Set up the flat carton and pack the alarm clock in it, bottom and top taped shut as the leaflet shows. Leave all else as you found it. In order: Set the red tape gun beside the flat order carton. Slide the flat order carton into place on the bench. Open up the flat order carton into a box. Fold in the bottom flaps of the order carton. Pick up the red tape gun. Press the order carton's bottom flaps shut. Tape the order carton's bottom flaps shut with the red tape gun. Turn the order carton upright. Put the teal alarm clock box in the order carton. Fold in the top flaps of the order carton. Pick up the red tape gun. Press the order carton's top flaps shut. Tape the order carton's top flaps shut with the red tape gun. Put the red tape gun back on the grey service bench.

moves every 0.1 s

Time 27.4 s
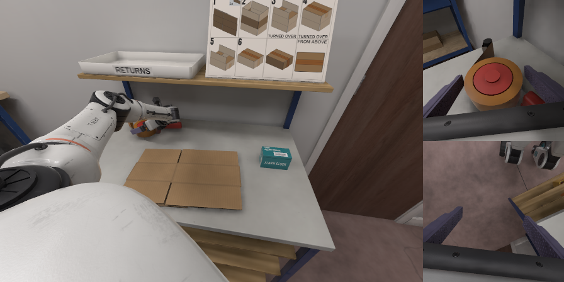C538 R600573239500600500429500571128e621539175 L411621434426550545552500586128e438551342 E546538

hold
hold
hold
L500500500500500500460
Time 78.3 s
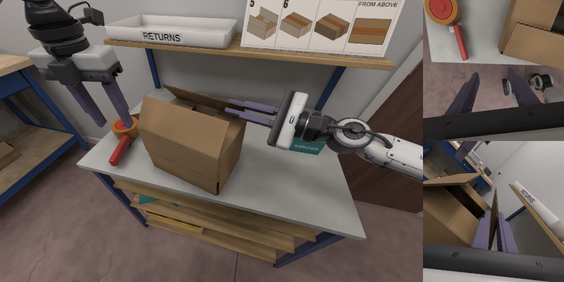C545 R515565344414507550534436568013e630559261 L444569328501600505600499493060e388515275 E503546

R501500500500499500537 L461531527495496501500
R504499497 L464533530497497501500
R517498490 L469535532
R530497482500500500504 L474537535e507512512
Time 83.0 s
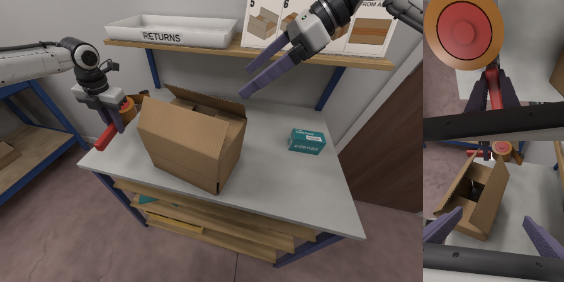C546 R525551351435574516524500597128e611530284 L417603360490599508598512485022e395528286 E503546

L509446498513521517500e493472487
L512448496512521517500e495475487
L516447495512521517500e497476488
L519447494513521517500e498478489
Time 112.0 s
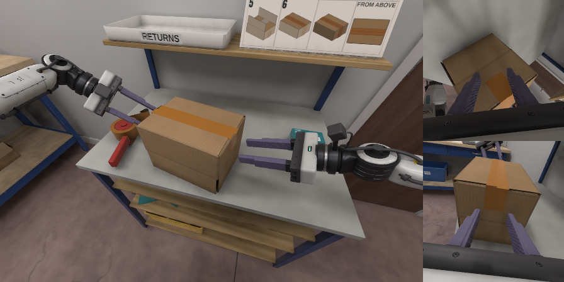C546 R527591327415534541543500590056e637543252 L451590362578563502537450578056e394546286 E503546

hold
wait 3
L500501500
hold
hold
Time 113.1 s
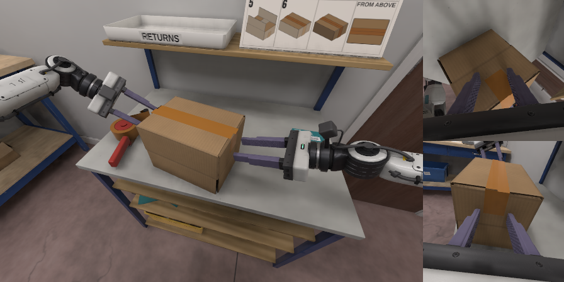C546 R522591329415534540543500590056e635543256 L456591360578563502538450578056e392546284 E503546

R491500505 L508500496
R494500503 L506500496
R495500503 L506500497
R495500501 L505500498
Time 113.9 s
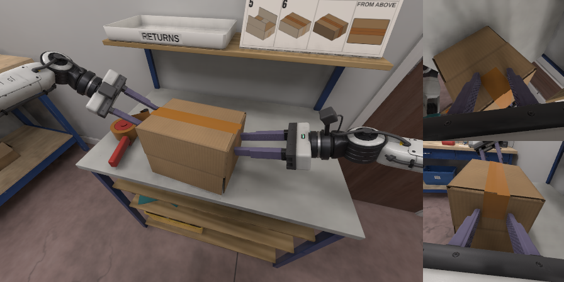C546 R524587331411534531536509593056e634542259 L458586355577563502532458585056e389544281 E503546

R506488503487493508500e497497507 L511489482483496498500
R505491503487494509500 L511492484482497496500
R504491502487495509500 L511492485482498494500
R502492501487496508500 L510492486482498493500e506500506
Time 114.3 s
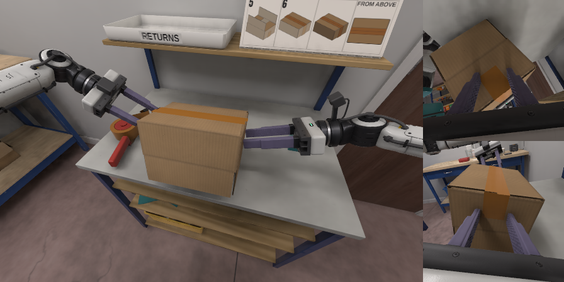C546 R528583332405527516525532591056e632542261 L461583349581558492525480595056e389543281 E503546

R501493501487497508500 L509493488482498493500
R500495501487498509500 L509495489483498492500
R500497501487499508500 L509497490483498492500
R499498501487499508500 L509498492483498491500
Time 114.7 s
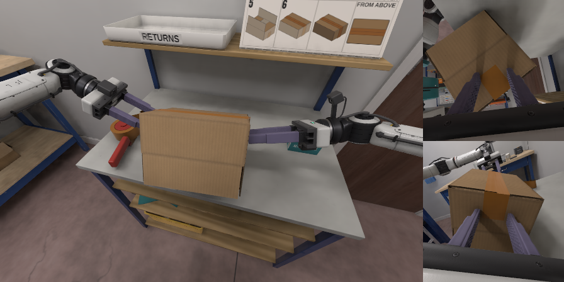C546 R530582332402519509517552584056e630544264 L462582346587546482519502598056e391545283 E503546

R498498501487500508500 L508499493483498491500
R497498500487502507500 L508499495483498491500
R496497500487503507500 L507498496483498491500
R496498500487503507500 L507498496483498492500
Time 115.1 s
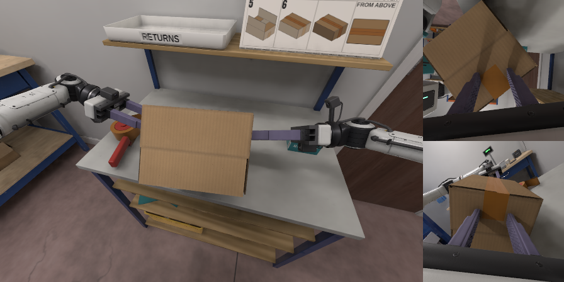C546 R530582333401511509514567573056e630547265 L463582344592531478516521596056e394550285 E503546

R495498500486503507500 L507498497483498492500
R495498499486504507500 L506498498484497492500
R495499499486505507500 L506498498484497492500
R495499499486505507500 L506499498483497493500
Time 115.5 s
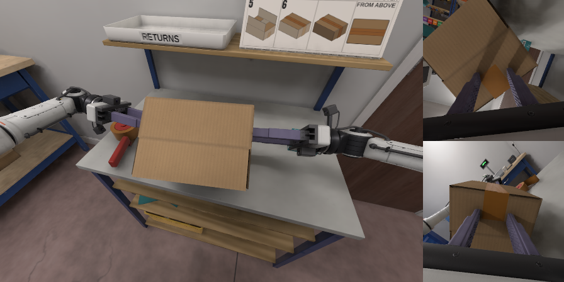C546 R530581333401503514510582556056e630549263 L464581344596515477515542589056e396555286 E503546

R496499499486505506500 L507500498483496493500
R496499500486505506500 L506500498483495493500
R495499499486505506500e502500497 L506500498483495494500
R496499499485506506500 L505501498484495495500e491504490
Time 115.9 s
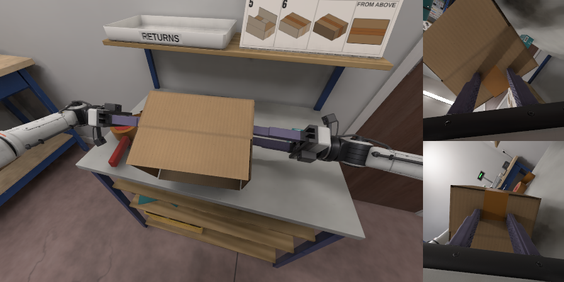C546 R530581333403498523506594534056e632549261 L464581344599499485512564576056e394560283 E503546

R496499500485506505500 L504501498484494495500e489503489
R496500499485505505500 L504500498483494495500e489503488
R496501499486505505500 L504501499483493495500
R496501499486506504500 L504502499484493496500
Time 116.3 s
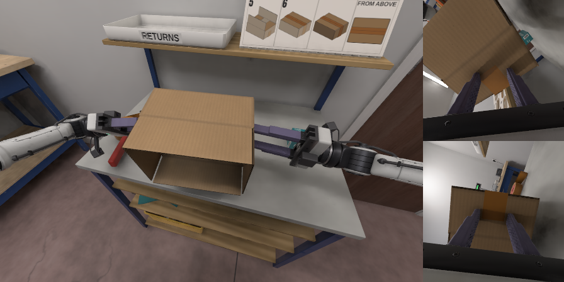C546 R530582333405499532503599512056e634549257 L464582344599490497510580559056e389561277 E503546

R496501499485506504500 L504502498484493497500
R496501499485506504500 L504502498483492497500
R496502499485505504500 L504502498483492497500
R496502499484505503500 L504503498484492498500
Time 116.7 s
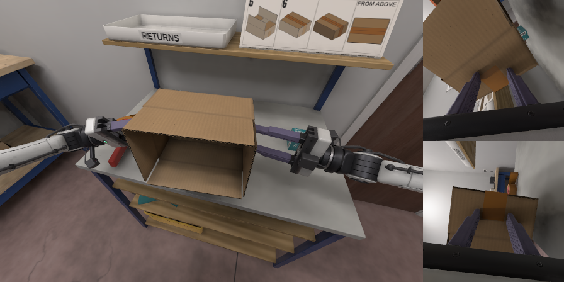C546 R531583333408503540499599488056e635548254 L464583344598488513506592539056e383560270 E503546

R496502499484505503500 L504503498484492499500
R496502499484505503500 L504504498483492500500
R496503499484505503500 L504504498483493500500
R496503499484504502500 L504505498484493501500
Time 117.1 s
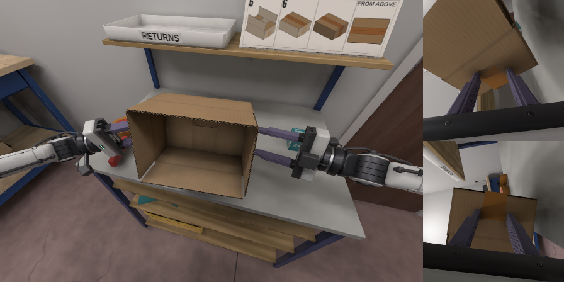C546 R531586332412512545494593465056e636546252 L463585344596494528502599516056e377557262 E503546

R496504499484504502500 L504505498484493501500
R496504499484504502500 L504505498484493502500
R496505500483503502500 L504506498483494503500
R496505500483503502500e497484511 L504506498483494503500
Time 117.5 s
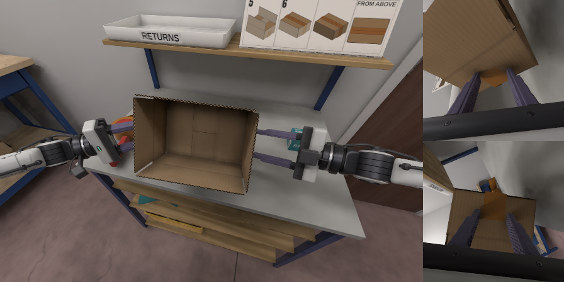C546 R531588332414521546491583446056e636541253 L463588344592504538498600494056e373553256 E503546

R496506500483503502500 L504507498483495503500
R496507499482502503500 L505508497483496503500
R496508500482502503500 L506510498482497504500
R496509501482501503500e492486514 L506510498482498504500
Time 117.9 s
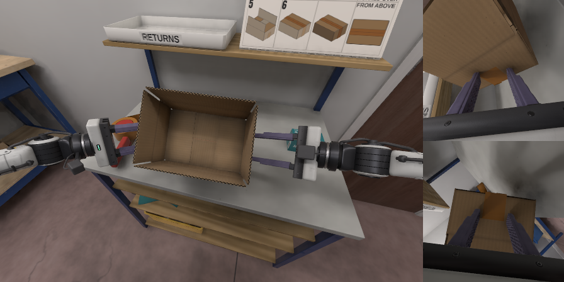C546 R531593332415533542487563424056e634534257 L462593344588522543493594465056e372548253 E503546

R496509500482501503500e491489514 L506510497482499503500
R496511500482501504500e490491515 L506512497482501502500
R496511500483500504500e489494517 L506511498483501502500
R496507500489500503500 L506507499489501501500
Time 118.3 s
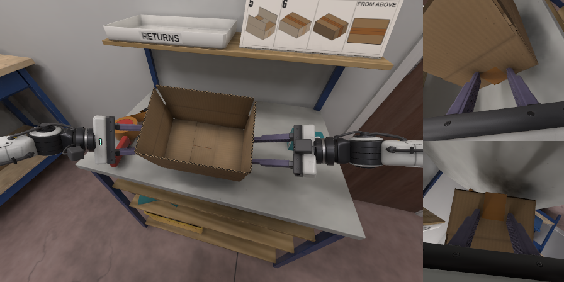C546 R531597332414539534485544411056e630528263 L462597344586535537490583445056e373544257 E503546

hold
L505500497
hold
hold
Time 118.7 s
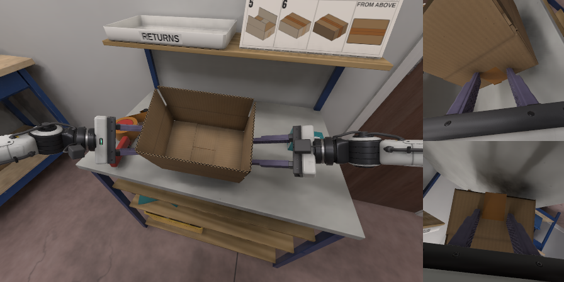C546 R531598332414539532485540410056e629528264 L462598344586537536490581442056e373544257 E503546

R496505501493501502500 L506506499492501501500
R496513501485501504500e491503514 L506513499485501502500
R496518501482500505500e490508516 L505518499482501502500e510491521
R496521500482500505500e489512517 L505522498481501503500
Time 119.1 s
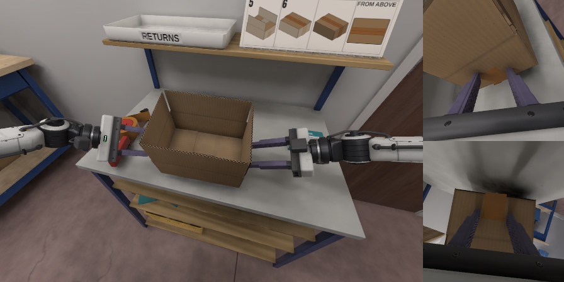C546 R531604332412542524483520403056e626529269 L462604344584546527487566426056e375542263 E503546

R496528500482501504500e490519516 L505528498482501503500
R496533500483501504500e489526517 L505533498483501502500
R495522500489500503500e492517511 L505522498489501501500
Re497509504 L506507498
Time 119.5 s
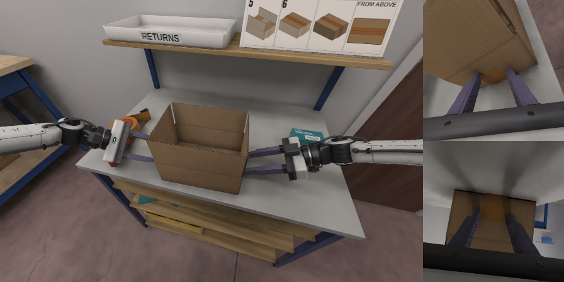C546 R531614332410542515484500401056e622536275 L462615344583553518485551415056e381542271 E503546

hold
hold
R503503499 L499500499
R511503497e509505490 L491500500
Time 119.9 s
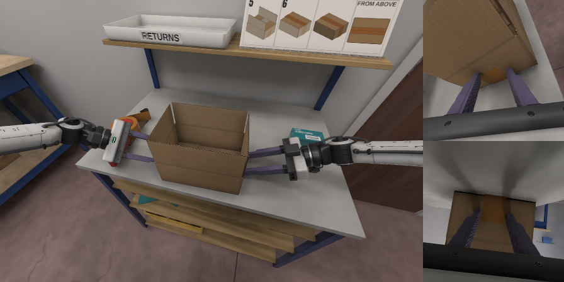C546 R532615332410542515483500401056e623537274 L462614344583553517485551415056e381542272 E503546

R521501496e515508483 L480500504
R527499495501500498510e515506482 L474499505501501501514
R527500497505493492500e509498488 L477496503506507507500
R525500499510486485521e504492494 L481490501513514513527
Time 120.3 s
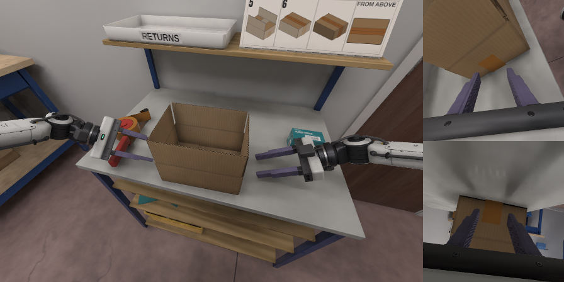C546 R543615331413548512490507401070e628539268 L452613345580558515475555420056e380541271 E503546

R526498502512483481500e501490498 L484482500516518517500
R528496505513482480510e499490501 L484475499516518517540
R529495508513482480500e497488503 L484469500516518517500
R529495509512482480510e495486505 L483466500516517517513
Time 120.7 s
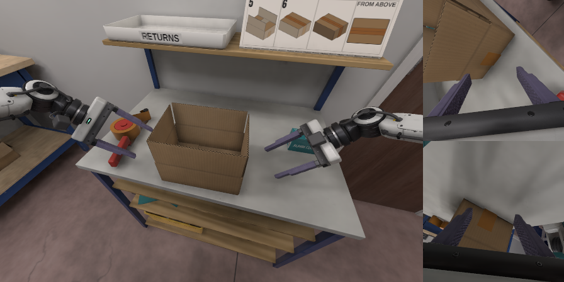C546 R555613333429570502521524405096e628534268 L445602345566574511441560446106e379532269 E503546

R529494510512482480500e494486506 L483464500516517517500
R529493511513482480511e493482506 L483463500516518517514
R529494511513483480500e495486504 L483463500515518517500
R530494511512483480510e497489501 L482463501515517517505
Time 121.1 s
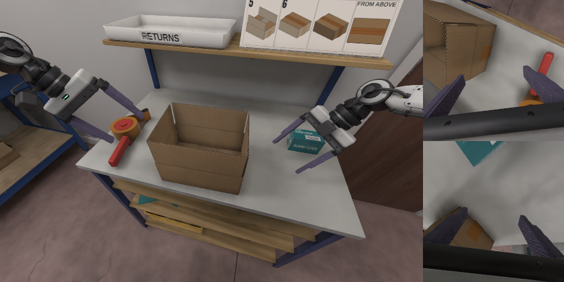C546 R568610338453588502553530421117e625528270 L437585345548586515416551479128e378523265 E503546

R530493511512483480500 L483463501516518516500
R530492512513482480510 L483462502516518516500
R530492513513482480500e499490498 L482462502515517517500
R530492513512483480500e501494496 L484464502514516516500
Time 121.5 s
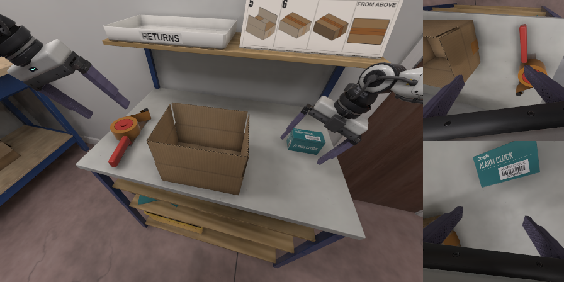C546 R580607343476597509578525442128e625523270 L430571345533591525406532509128e378517260 E503546

R528492514512483480500 L491477501509510509500
R525493514513483481500 L497492500503503503500
R520496514513482481500e504500495
R515499512512484482500e503503497
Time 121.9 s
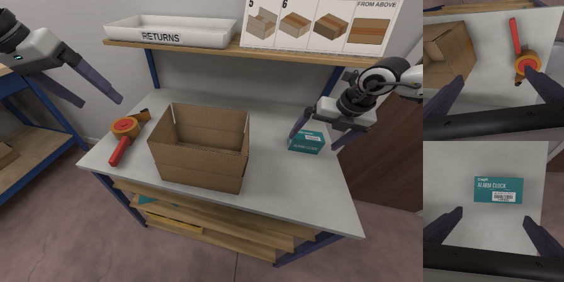C546 R591604349502596527596506472128e625522268 L428565346527592530404522520128e378516259 E503546

R508500507507490488500e501501499
hold
hold
L500501500
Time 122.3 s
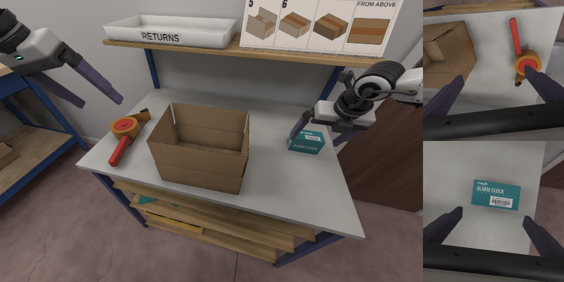C546 R593604351507595532597500477128e626522267 L428565346527592529404522519128e378516259 E503546

R501502502
R503511510
R504521518
R505525522
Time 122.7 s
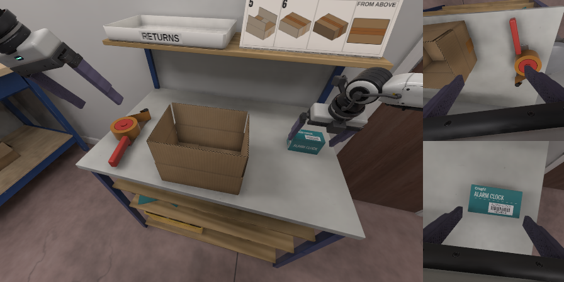C545 R594609355507595531597500477128e624524271 L428565346527592530404522519128e378516259 E503546

R506525522
R506524521
R505523520
R503514513
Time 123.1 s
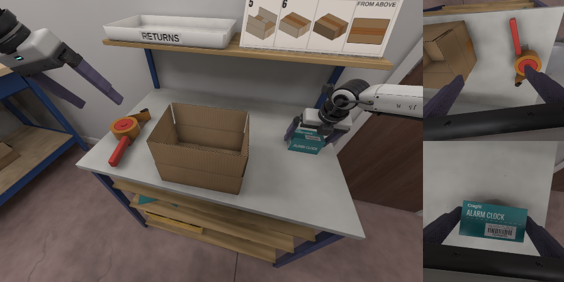C546 R596621365507595531597500477128e618530278 L428565346527592529404522519128e378516259 E503546

R501505504
hold
R500500500501500500494
hold
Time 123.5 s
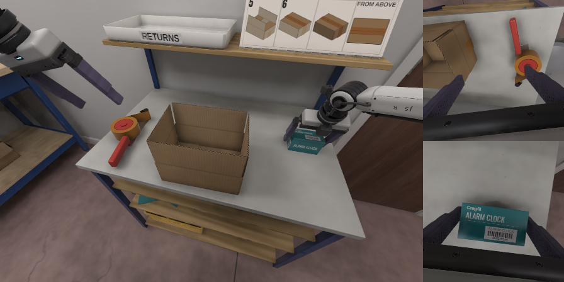C546 R596621365507595532597500477128e618531279 L428565346527592529404522519128e378516259 E503546

hold
R501499499500500500504
hold
R500500500
R499501500500500500460
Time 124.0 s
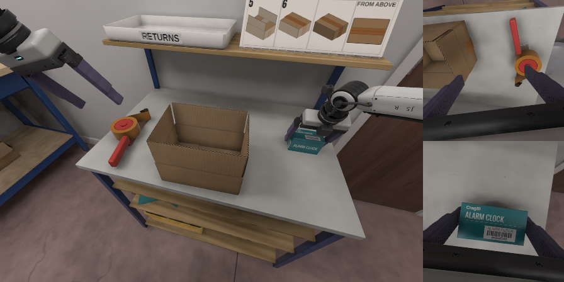C546 R596621365507594532597500477122e618531278 L428565346527592529404522519128e378516259 E503546

R500500500500500500460
R500500500500500500460
hold
R500500500500500500460
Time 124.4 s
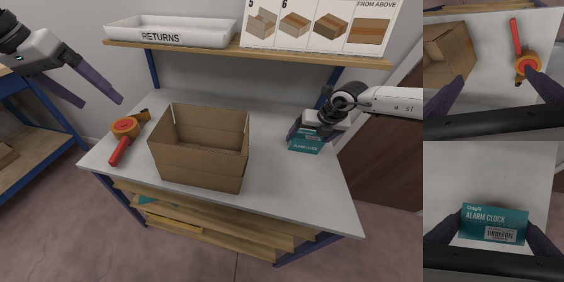C546 R596621365507594532597500477108e618531278 L428565346527592529404522519128e378516259 E503546

R500500500500500500490
R500500500500500500490
R500500500500500500490
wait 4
R498492493
R496483486
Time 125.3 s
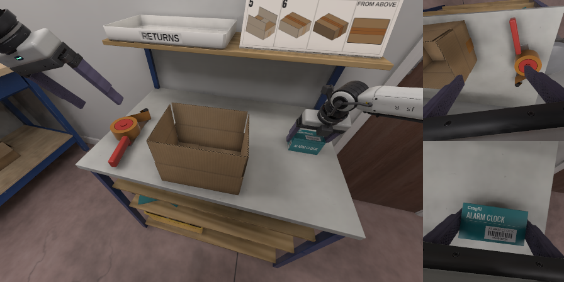C546 R596621365507595532597500477108e619530277 L428565346527592529404522519128e378516259 E503546

R494472478
R491465472e513479480
R482460476
R472458483
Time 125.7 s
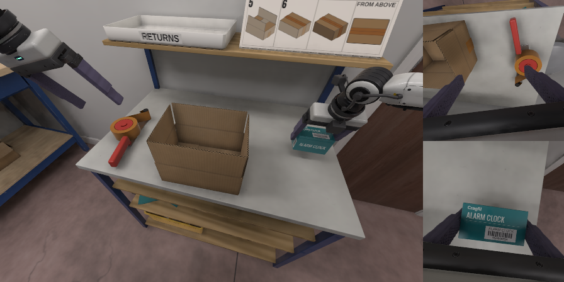C545 R591606354507594533597500477108e624522270 L428565346527592529404522519128e377516259 E503546

R464458490499499500500
R461458494
R459459496
R458461496e478477511
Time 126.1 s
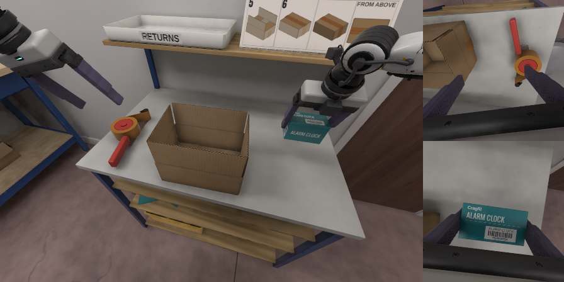C546 R578590350507594532598500478108e619514272 L428565346527592529404522519128e378516259 E503546

R456464497500499500500e475476511
R455466497
R453470497
R450473497500499501500
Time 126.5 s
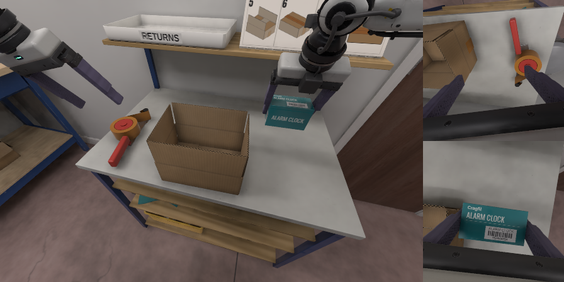C546 R556573349507594532598500479108e607504277 L428565346527592529404522519128e378516259 E503546

R448478498
R447483499500499500500
R445489500e456489515
R444494500e454492513
